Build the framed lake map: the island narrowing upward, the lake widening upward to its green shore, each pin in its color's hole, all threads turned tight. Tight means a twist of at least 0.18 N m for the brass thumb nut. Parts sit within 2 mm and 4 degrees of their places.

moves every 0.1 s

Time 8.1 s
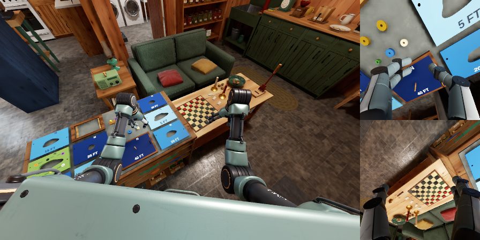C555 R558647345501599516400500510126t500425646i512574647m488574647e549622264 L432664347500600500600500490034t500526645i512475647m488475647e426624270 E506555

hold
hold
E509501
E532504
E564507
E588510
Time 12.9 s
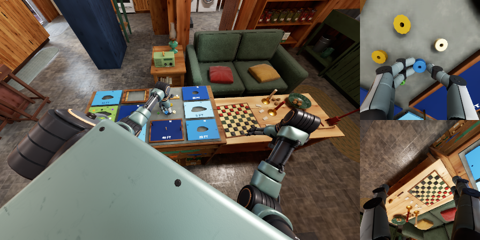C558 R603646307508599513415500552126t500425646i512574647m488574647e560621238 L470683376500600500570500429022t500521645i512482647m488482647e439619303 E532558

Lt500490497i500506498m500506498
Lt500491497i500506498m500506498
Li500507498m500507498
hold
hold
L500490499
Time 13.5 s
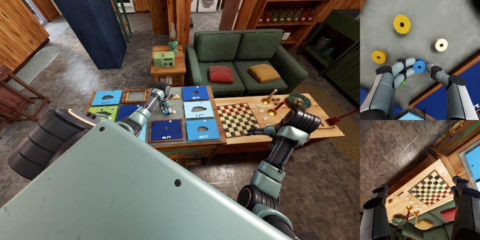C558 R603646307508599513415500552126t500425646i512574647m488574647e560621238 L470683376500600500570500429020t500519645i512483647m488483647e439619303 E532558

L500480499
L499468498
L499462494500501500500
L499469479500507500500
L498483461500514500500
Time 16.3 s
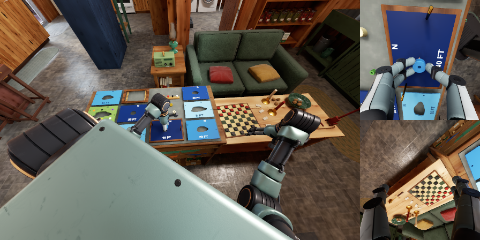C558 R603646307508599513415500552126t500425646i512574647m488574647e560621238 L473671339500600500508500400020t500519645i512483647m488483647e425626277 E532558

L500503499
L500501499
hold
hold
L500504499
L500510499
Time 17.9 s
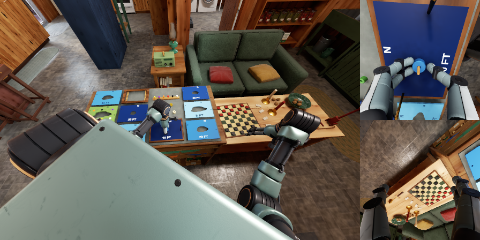C558 R603646307508599513415500552126t500425646i512574647m488574647e560621238 L473680339500600500508500400028t500524645i512479647m488479647e427627274 E532558

hold
hold
hold
hold
hold
L500491500
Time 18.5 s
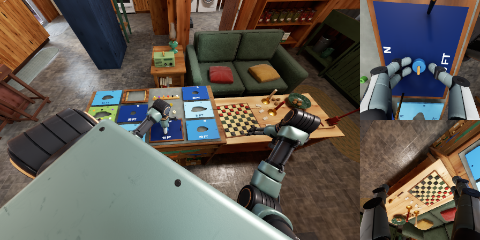C558 R603646307508599513415500552126t500425646i512574647m488574647e560621238 L473680339500600500508500400035t500526645i512474647m488475647e427627274 E532558

L500483500
L500479499
L501480500
L503481509
L506483519t500498500i500503500m500503500
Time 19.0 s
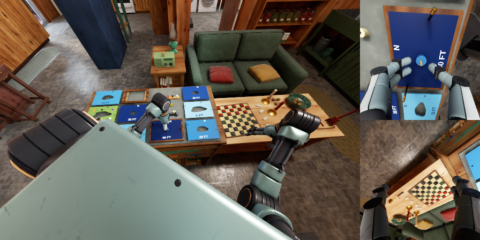C558 R603646307508599513415500552126t500425646i512574647m488574647e560621238 L474670342500600500508500400035t500526645i512474647m488475647e426626278 E532558

L511489534t500497499i500503499m500503499
L514496544t500498500i500503500m500503500
L517502549t500498500
L517506549t500500501
L515510544t500498500i500502500m500502500
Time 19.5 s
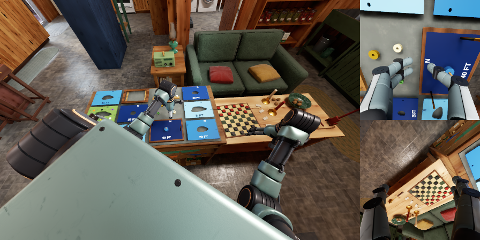C559 R603646307508599513415500552126t500425646i512574647m488574647e560621238 L481670365500600499508499400029t500524645i512477647m488478647e440623295 E532558

L512513538t500500501i500501500m500499500
L509514530i500499500m500499500
L507512522t500501500i500499500m500499500
L504511513
L502510505
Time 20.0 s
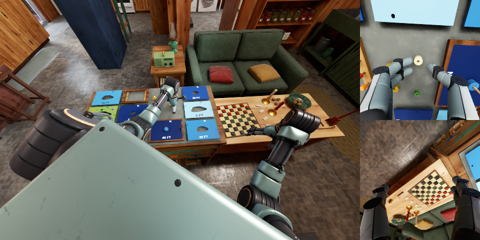C559 R603646307508599513415500552126t500425646i512574647m488574647e560621237 L485677377500600500508500400029t500524645i512477647m488477647e450619305 E532558

L500506500
L500501499
hold
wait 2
L500502499
L499505499
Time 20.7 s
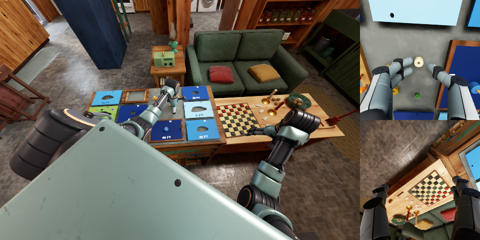C559 R603646307508599513415500552126t500425646i512574647m488574647e560621238 L485679377500600500508500400030t500524645i512477647m488477647e450619305 E532558

L499508499
L499509500
L500508499
L500505499
hold
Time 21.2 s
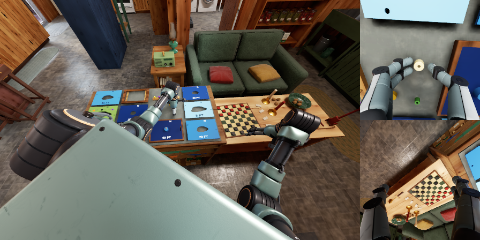C559 R603646307508599513415500552126t500425646i512574647m488574647e560621238 L485683377500600500508500400030t500524645i512477647m488477647e451619305 E532558

L500500499
hold
Lt500495500i500505500m500505500
hold
Lt500495500i500505500m500505500
Lt500495500i500505500m500505500
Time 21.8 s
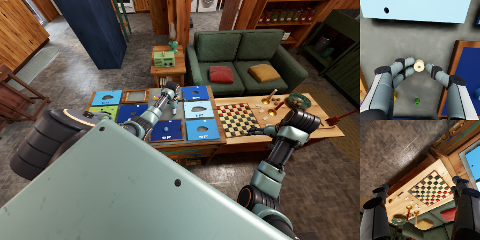C559 R603646307508599513415500552126t500425646i512574647m488574647e560621238 L485684378500600500508500400021t500519645i512481647m488482647e451619305 E532558

Lt500495500i500505500m500505500
Lt500495500i500505500m500505500
Lt500501500i500501500m500502500
Lt500497499i500503499m500502499
Lt500493497i500505498m500505498
Lt500490496i500507497m500506497
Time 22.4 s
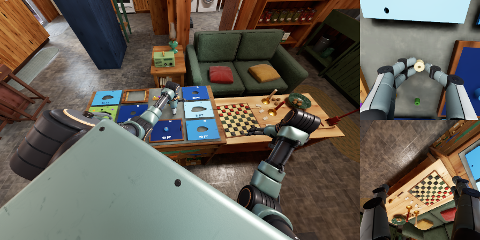C558 R603646307508599513415500552126t500425646i512574647m488574647e560621238 L485684378500600500508500400015t500517646i512485647m488485647e451619305 E532558

hold
Li500507497m500506498
Lm500505499
hold
hold
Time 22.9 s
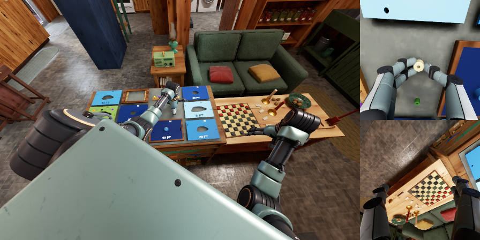C558 R603646307508599513415500552126t500425646i512574647m488574647e560621238 L485684378500600500508500400012t500515645i512485646m488487646e451619305 E532558

L500489499
L500478498
L499466497
L496460492
L490469477
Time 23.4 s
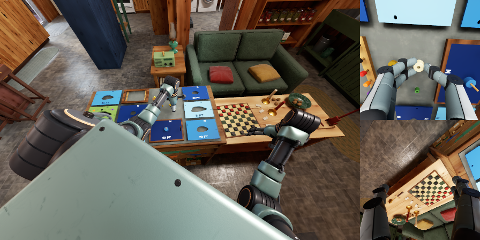C559 R603646307508599513415500552126t500425646i512574647m488574647e560621237 L484672376500600501508501400011t500514645i512486646m488486646e448619305 E532558

L484487460
L480497450
L479499450
L480499452
L482499456
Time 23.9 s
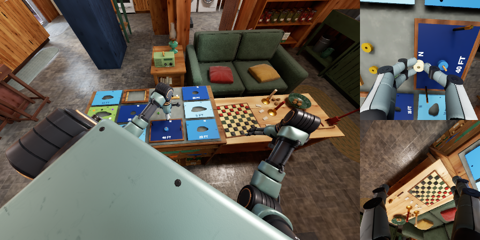C558 R603646307508599513415500552126t500425646i512574647m488574647e560621238 L475668354500600501508501400011t500514645i512486646m488486646e431624289 E532558

L485499461
L488500469
L491502477
L494503486
L497502493
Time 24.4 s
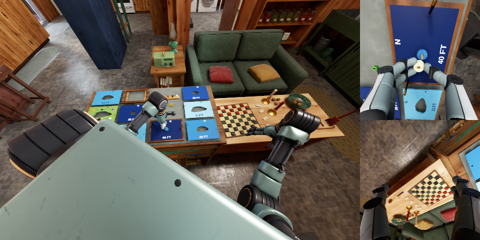C558 R603646307508599513415500552126t500425646i512574647m488574647e560621238 L470669340500600500508500400011t500514645i512486646m488486647e420624279 E532558

hold
Li500505499m500506498
hold
hold
hold
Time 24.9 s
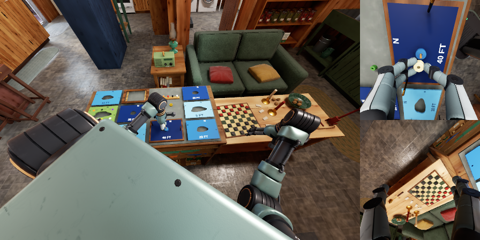C558 R603646307508599513415500552126t500425646i512574647m488574647e560621238 L469669340500600500508500400011t500514645i512486646m488486647e420624279 E532558

hold
hold
L507500497
L513501496
L512501497
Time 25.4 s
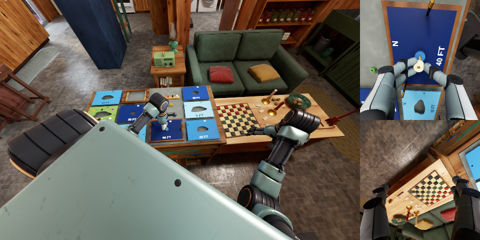C558 R603646307508599513415500552126t500425646i512574647m488574647e560621238 L472670339500600500508500400011t500514645i512486646m488486647e424625277 E532558

L505501498
L500502499
L499502499
L499502499
L500502499
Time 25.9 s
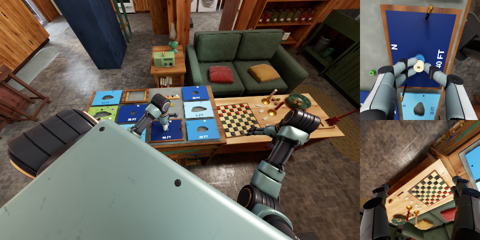C558 R603646307508599513415500552126t500425646i512574647m488574647e560621238 L473671339500600500508500400011t500514645i512486646m488486647e426626277 E532558

hold
hold
Lt500493498m500507497
hold
hold
